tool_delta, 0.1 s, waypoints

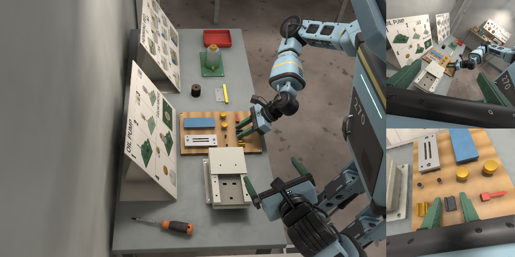R 210 1175 1032, -72 69 -4, -5 0 100, 36. L 206 788 566, -20 32 93, 92 -27 29, 110. Base. Camera 1193, 2 75 66, 100 -3 0

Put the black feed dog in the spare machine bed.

R500500500500500500464 L500500500499500500500 B500500500
